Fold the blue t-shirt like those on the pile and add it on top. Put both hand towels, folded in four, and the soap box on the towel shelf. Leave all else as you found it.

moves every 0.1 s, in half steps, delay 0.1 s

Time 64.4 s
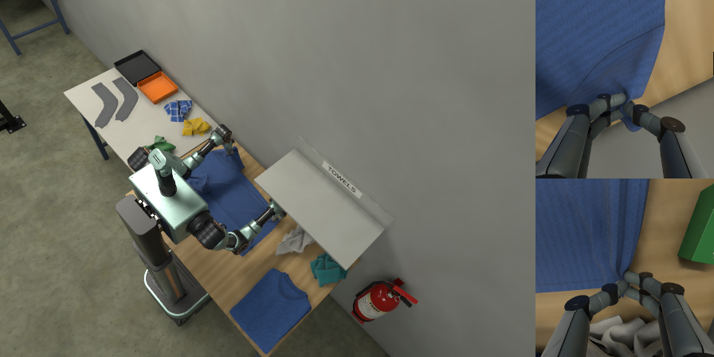C560 R565978458502600502571497571000t500496641i512507644m488507644e508935401 L490964557517597517478487597000t500506642i512493644m488493645e426931494

R484488484 L458472460502500497500
R483490483502500497500 L459476458505500496500
R483492483502500497500 L460480459
R484492484502500497500 L462484460502500497500
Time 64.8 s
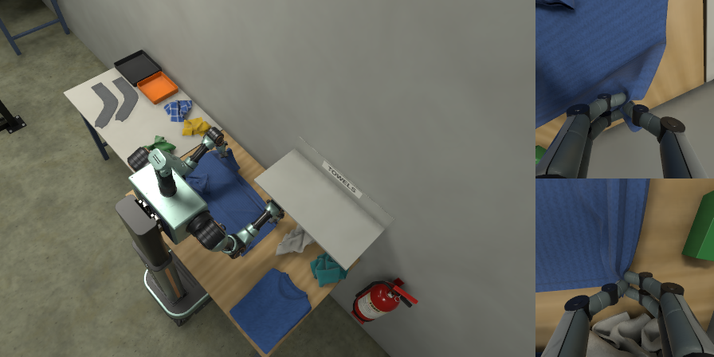C560 R562976455504600504570494571000t500496641i512507644m488507644e506937398 L482960550519596520477485596000t500506642i512494644m488493645e421935488

R484494484502500497500 L465488463502500497500
R486496485 L467492464502500497500t500480488i500517492m500518491
R486498485501500498500 L469494465t500485492i500513495m500513494
R490498490 L477494474501500498500t500490495i500508497m500509496
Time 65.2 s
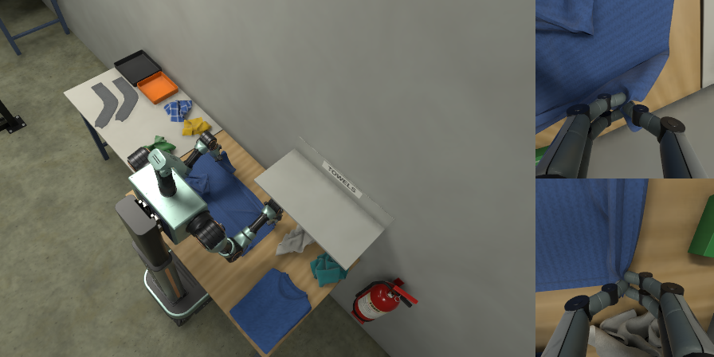C560 R560975452506600506570491571000t500496641i512507644m488507644e503939394 L475957542522595521477484596000t500506642i512493644m488493645e415939480

R494498495501500498500 L488496486t500491496m500509497
Lm500509496
Lt500490495
Lt500489495
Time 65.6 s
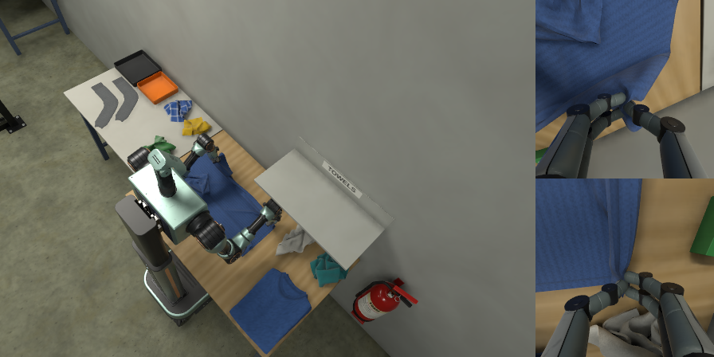C560 R559975451507600506570490571000t500496641i512507644m488507644e501939392 L473957539522595522477483596000t500507643i512493645m488493645e412940477

hold
hold
L499500502m500510496
hold
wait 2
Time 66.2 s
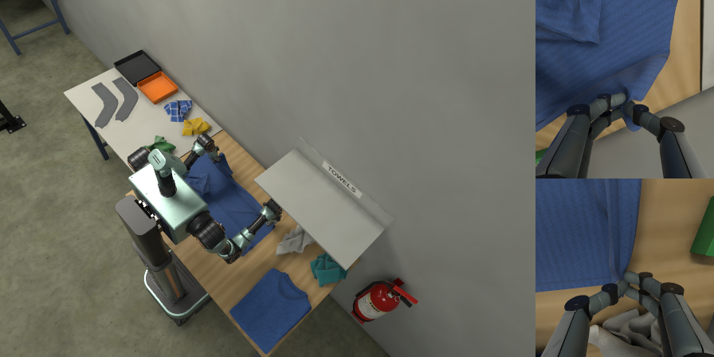C560 R559975451507600506570490571000t500496641i512507644m488507644e501939392 L473957540522595522477483596000t500507643i512493645m488493646e412940477

Li500509496
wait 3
R495500496503500500500 L487500491502506501500
R493500493504500498500 L476500482503514502500
R490500490 L468502477505518504500
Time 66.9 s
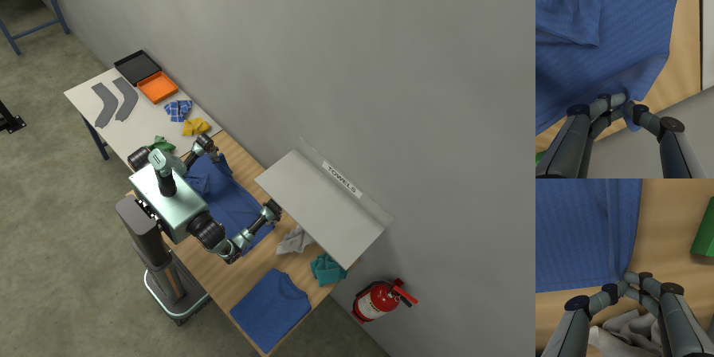C560 R559975451507599508570490570000t500496641i512507644m488507644e501939392 L472958539522595522480483596000t500507643i512493645m488493646e411940477

R488498489502500497500 L466502478506518502500
R490500490504500495500 L465506477508518503500
R490502490505500496500 L462508475506522505500
R488502489506500495500 L458510470506524505500
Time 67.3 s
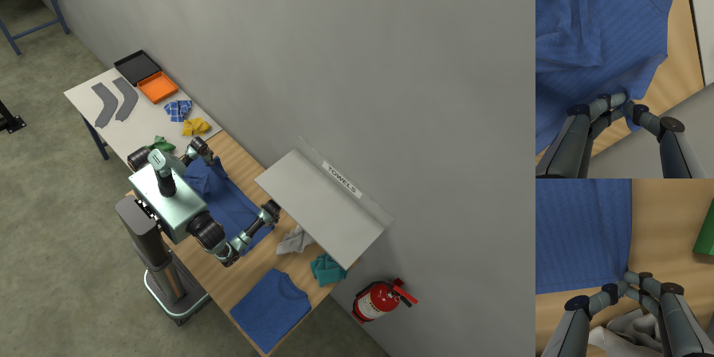C560 R557976449510599510570486570000t500496641i512507644m488507644e498940388 L465959534523595523494478597000t500507643i512493645m488493646e404942472

R488502486506500495500 L453512469508526506500
R488504486506500495500 L452514468509528504500
R487504488506500495500 L452516468509530504500
R487506488505500494500 L453518466505526506500
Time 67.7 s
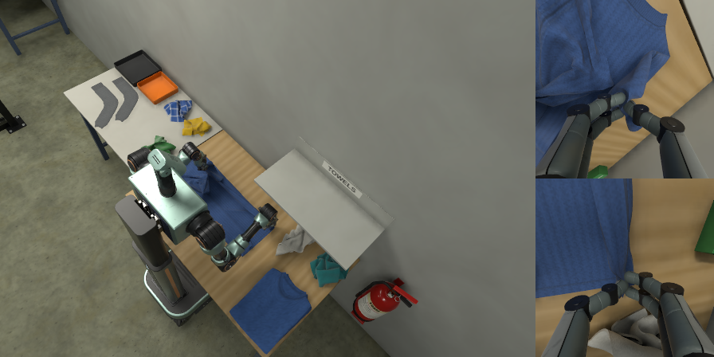C560 R554977446513598514569480569000t500496641i512507644m488507644e495941383 L456962527524594524514472595000t500507643i512493645m488493646e391942465

R488506489505500494500 L455520467504522508500
R490508490506500495500 L456524468503520507500
R490510490505500496500 L461528469504518505500
R490510490504500495500 L462528470504516505500
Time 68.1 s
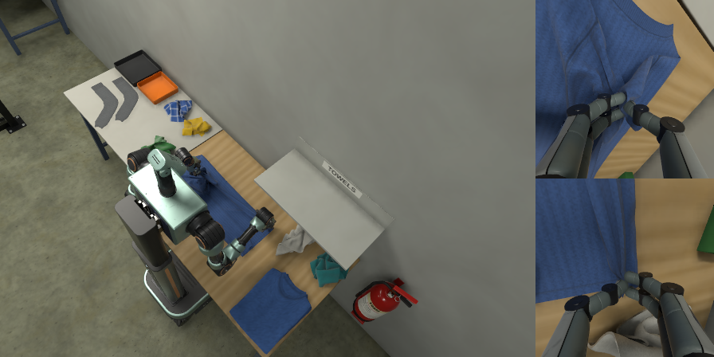C560 R552978444517597518568475568000t500496641i512507644m488507644e491942378 L446967520523595523531471590000t500507643i512493645m488493646e378940460

R491508491504500495500 L467526474502514504500
R493508493505500496500 L469524478501514506500
R495510494 L472524480501512506500
R495508494502500497500 L477522481502512504500
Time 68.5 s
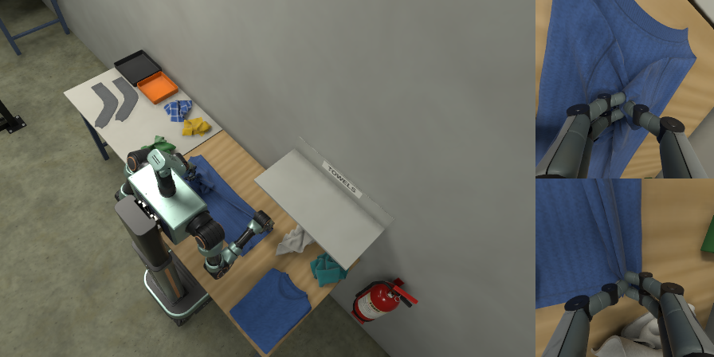C560 R551980443520596521568471568000t500496641i512507644m488507644e487942374 L440973515522595522542470586000t500507643i512493645m488493646e367936454

R495508494502500497500 L480520483503510502500
L487512491
hold
hold
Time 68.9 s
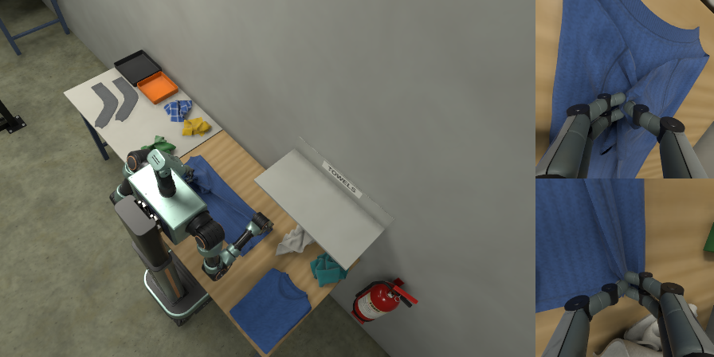C560 R550982442521595522567469567000t500496641i512507644m488507644e485941372 L437976512522595522547470583000t500507643i512493645m488493646e363933451

hold
hold
hold
L497500498
R497500498t500513492i500488494m500488494 L496500495499500502500t500495497i500504498m500504497
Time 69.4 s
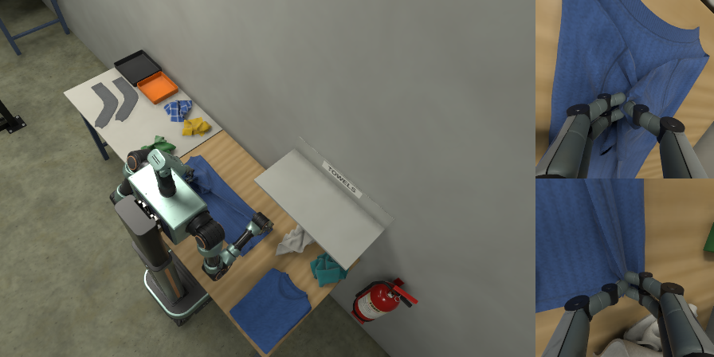C560 R550982442521595522567469567000t500496641i512507644m488507644e485941372 L437976513522595522546470583000t500507643i512493645m488493646e363933451

R495500496t500495501i500503500m500504500 L495500494t500508501i500493501m500493500
R494500495499500502500t500482504i500514502m500515502 L496500492499500502500t500516502i500485501m500485501
R495498494t500479504i500516502m500517502 L496500492499500502500t500517502i500484501m500484501
R495498494497500500500i500514502 L496500492499500502500i500489501
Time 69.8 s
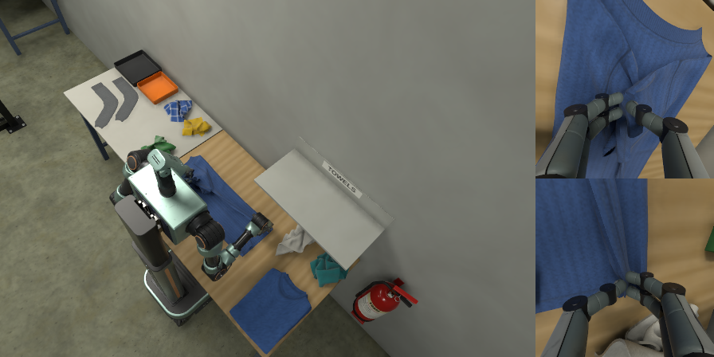C560 R549982442521595522567470568002t500491642i512511645m488511645e485941371 L436977512521595521547471583008t500513644i512487646m488488646e363933450

R495500494497500500500t500493501i500506501m500506501 L496500492496500502500t500505500m500495500
R494500495 L495500494t500501500i500499500
R495500496499500502500 L496500495
R497498498t500501500 L496500495
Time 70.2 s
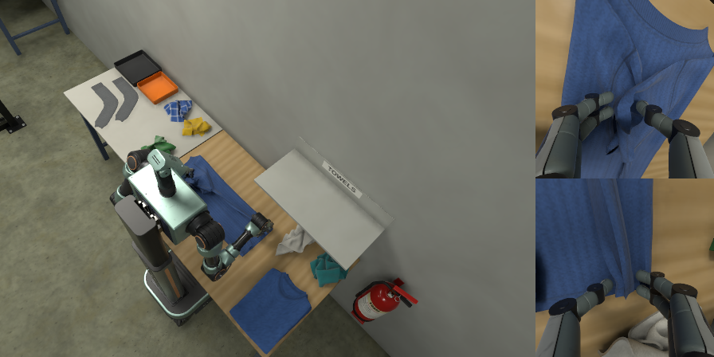C560 R549982441520596520567471568031t500475645i512523647m488524647e484941371 L435977510520596519547473584030t500524645i512477647m488477646e363933449

L498498496
R498498499
hold
hold
hold
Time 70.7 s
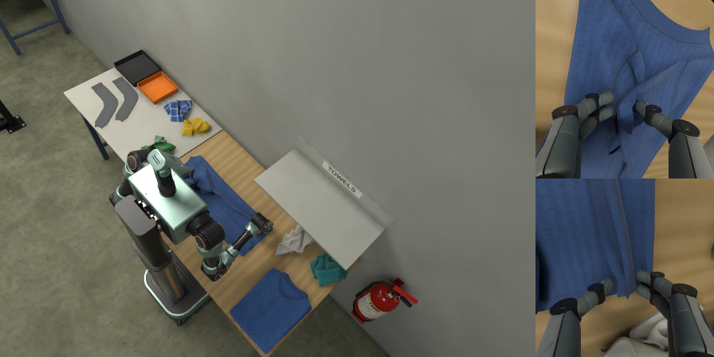C560 R548982440520596520568472568030t500476645i512523647m488524647e484941371 L435977510520596519547473584030t500524645i512477646m488477646e363933448

R493498493499500502500 L496498495498498503500
R487498488498500503500 L493498490494496505500
R484500484 L489498487491496509500
R482500484496500502500 L488498486491496509500
R480498483495500504500 L489498487491494509500
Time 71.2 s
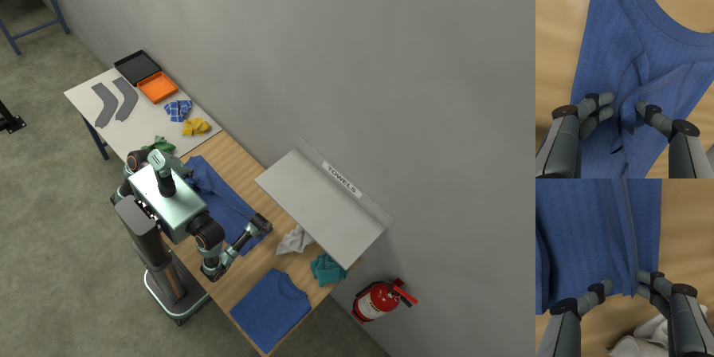C560 R546982438518596519568474568030t500476645i512523647m488524647e483941369 L434977508516597516546478586030t500524645i512477646m488477646e364933448

R478498482496502505500 L491498489490492510500
R478498479496502505500 L493498493489492509500
R476498478496500505500 L495498494490490507500
R474494478495500504500 L496496499493488507500
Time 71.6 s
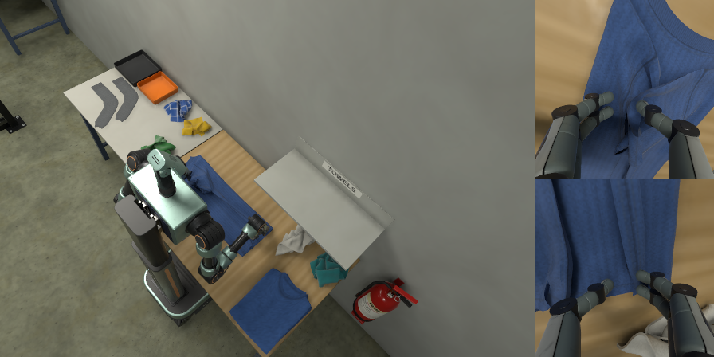C560 R542982434516597516569478568030t500476645i512523647m488524647e481941367 L432977506509599509543488589030t500524645i512477646m488477646e368935449

R472488477495500504500 L497494500495488504500
R475480480 L496488502496486502500
R480474483498500503500 L495484504496486502500
R484474488499500502500 L494482505498486503500
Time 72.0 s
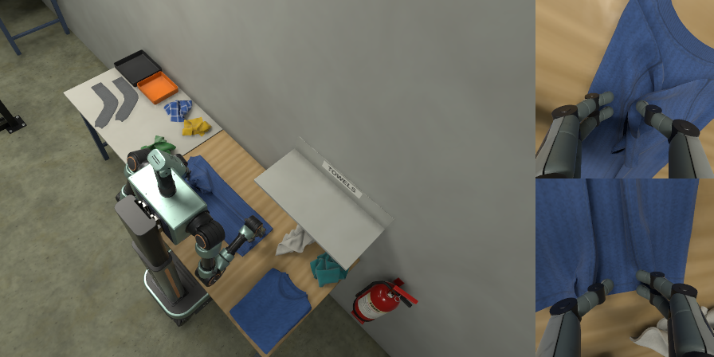C560 R537980430513598513570481569030t500476645i512523647m488524647e478940364 L431975506505600506535493594030t500524645i512477646m488477646e369936453

R487474491 L494480505499488502500
R489472495501500498500 L494478505497488500500
R491472496 L493478507497490500500
R492472497501500498500 L494480508498490503500
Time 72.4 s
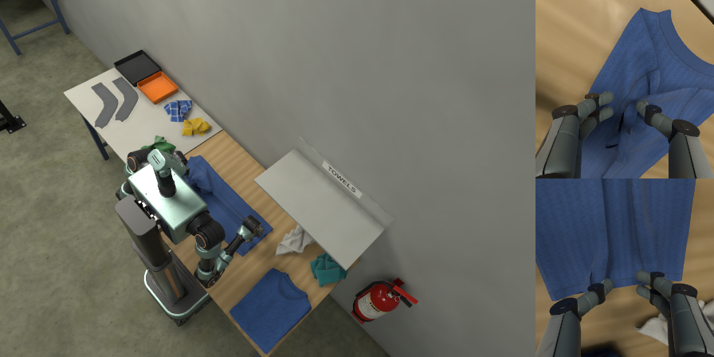C560 R534975428513598513570482569030t500476645i512523647m488524647e477940362 L430971507504600504526495596030t500524645i512477646m488477646e367936458

R495474496501500498500 L495482506499490502500
R498476496 L496480505497492500500
R497478498501500498500 L495482504497494500500
R498486499
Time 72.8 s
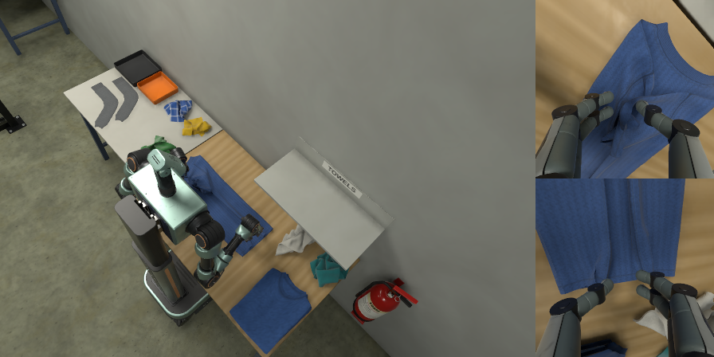C560 R533969427514598514570480569030t500476645i512523647m488524647e477940362 L429967508502600503519497598030t500524645i512477646m488477646e365936466

L499496502500498500500
hold
R500498500
hold
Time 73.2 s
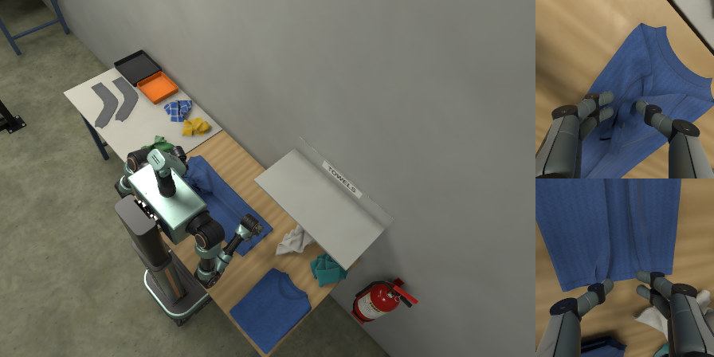C560 R533968427515598514569479569030t500476645i512523647m488524647e477940362 L428966509502600502517497598030t500524645i512477646m488477646e364935468

hold
L498498499
L503498502500496500500t500497500i500502500m500502500
L510498510501490498500t500486495i500510497m500510497
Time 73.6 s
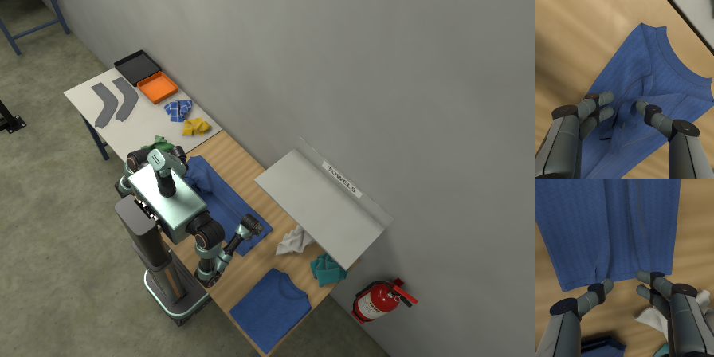C560 R533967428515598514569480569030t500476645i512523647m488524647e477940362 L429966509502600502517497598030t500524645i512477646m488477646e364935468

L518500516501484498500t500496499i500503499m500503499
L520500517500482497500t500486495i500511497m500511497
L520500517501482496500t500505503i500497502m500498502
L520498517502482497500m500497502
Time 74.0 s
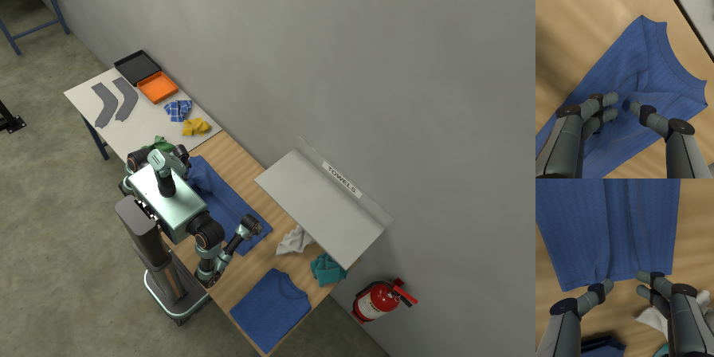C560 R533967428515598514570480569030t500476645i512523647m488524647e477940362 L433966513504600503504497600010t500513642i512485645m488485645e369937470

L521500515502480497500
L522500514501480498500t500504501
L523500512502478497500i500499500
L523500512501478496500
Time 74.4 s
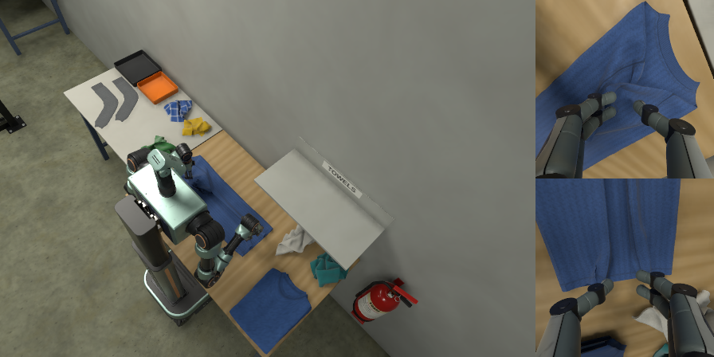C560 R533967428515598514569480569030t500476645i512523647m488524647e477940362 L437967516505600504491496600023t500521646i512480647m488480647e375939470

L523500512501476496500
L522502511501474496500
L524504508502474497500
L525504506501474498500
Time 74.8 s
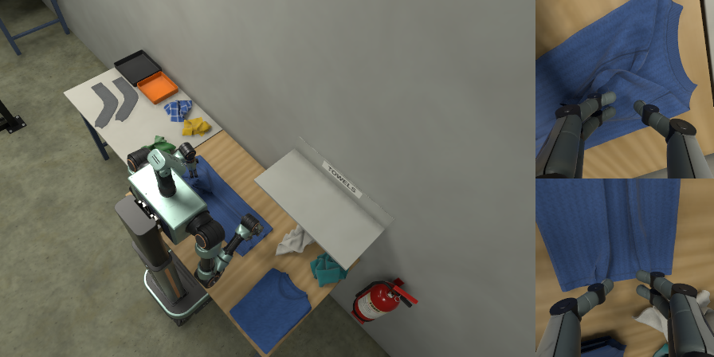C560 R533967428515598514570480569030t500476645i512523647m488524647e477940362 L442967519507600506473496596024t500521646i512480647m488480647e381941469

L528510503498474499500
L530522499496474502500
L530530497495474504500
L528532495495472504500
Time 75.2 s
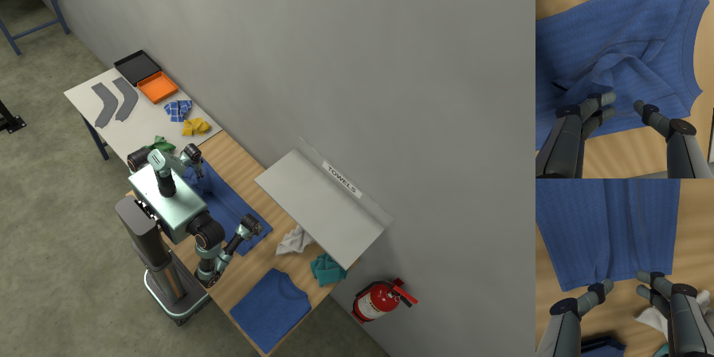C560 R533967428515598514570480569030t500476645i512523647m488524647e477940362 L449971519505600505455498589024t500521646i512480647m488480647e391942465

L516528492495474504500
L498522486495478504500
L480516476495482504500
L469512468495486504500
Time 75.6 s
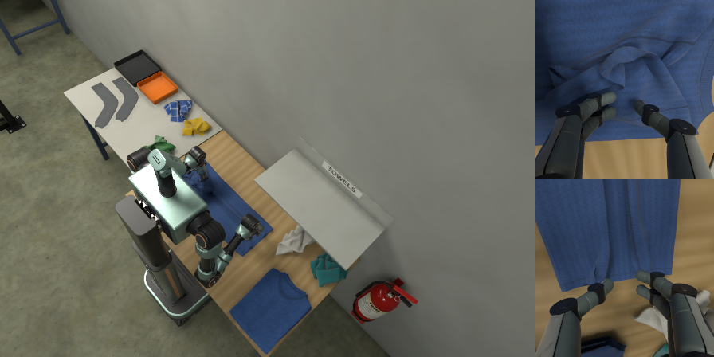C560 R533968428515598514570480569030t500476645i512523647m488524647e477940362 L451977517501600502440499580024t500521646i512480647m488480647e398942462

L466506465498488503500
L467504467498490503500
L468502469498492503500
L467502471495492504500
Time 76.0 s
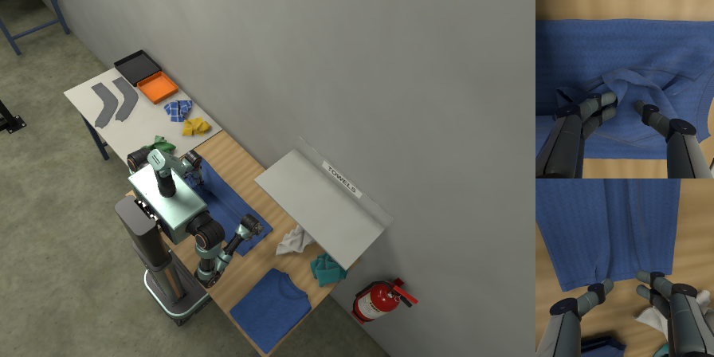C560 R533967427515598514570480569030t500476645i512523647m488524647e477940362 L444978510499600499434500575024t500521646i512480647m488480647e393942456

L468502472495492504500
L468502472498494503500
L468502472498496503500
L468502472496498505500
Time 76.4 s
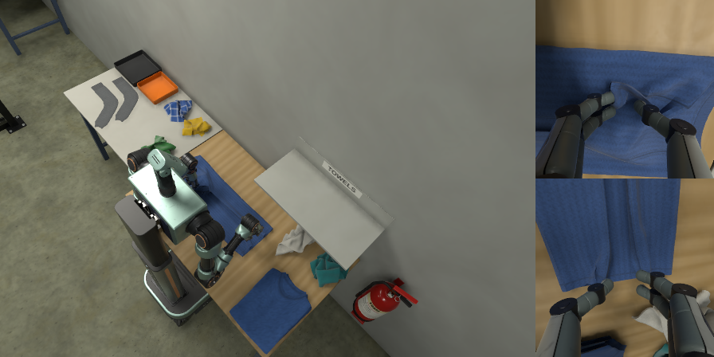C560 R533967428515598514570480569030t500476645i512523647m488524647e477940362 L438979504497600497430500571024t500521646i512480647m488480647e388940451

L468504472494498505500
L468506472494500505500
L470504476496500505500
L476502482496500505500
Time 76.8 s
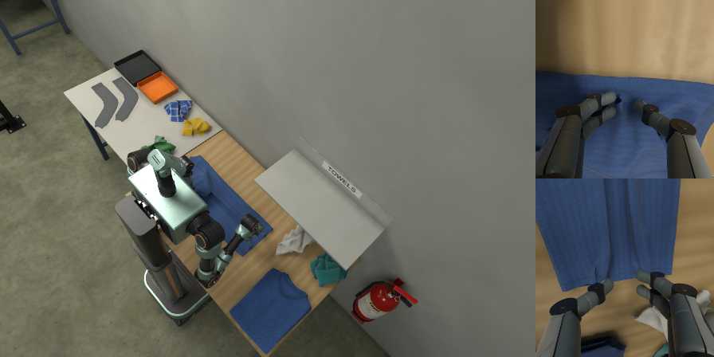C560 R533967428515598514570480569030t500476645i512523647m488524647e477940362 L431980498493600493429500571024t500521646i512480647m488480647e382939447

L481502486
L486500492
L488496496
L490488500501500498500
